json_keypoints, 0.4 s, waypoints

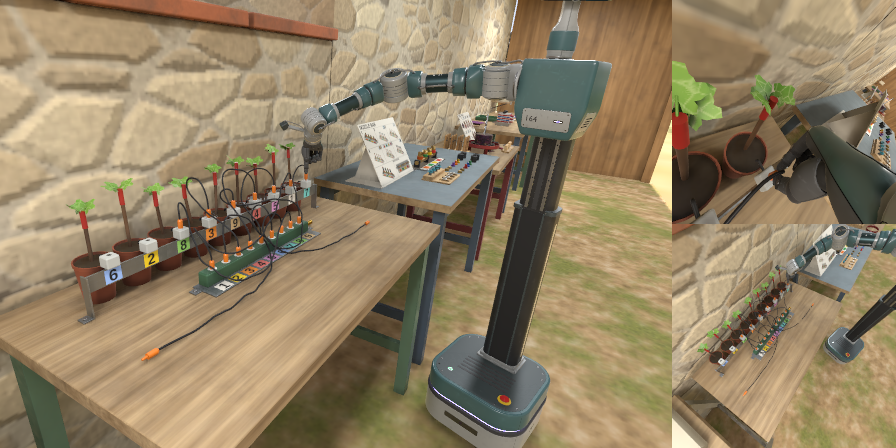R 405 -697 173, 4 -3 -100, -70 -71 0, 0, tips 15 36 124, 16 55 126, 6 44 74, -10 40 66, -22 39 60. Base. Camera 1420 433 558, -68 -64 -37, -70 71 6
{"arm": {"points": [400.8, -692.6, 292.7, 412.5, -689.6, 172.9, 398.5, -703.9, 172.8], "thumb": [15.1, 36.4, 124.3], "index": [16.3, 54.8, 125.7], "middle": [6.1, 43.7, 73.9], "ring": [-10.3, 39.7, 66.1], "little": [-21.5, 39.1, 59.7]}, "base": [0.0, 0.0, 0.000]}

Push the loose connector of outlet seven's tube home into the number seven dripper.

{"arm": {"points": [400.3, -691.9, 285.0, 412.0, -688.9, 165.2, 398.0, -703.3, 165.2], "thumb": [15.0, 41.9, 124.5], "index": [16.7, 51.3, 125.4], "middle": [6.0, 43.6, 74.1], "ring": [-10.4, 39.8, 66.3], "little": [-21.2, 39.1, 59.3]}}
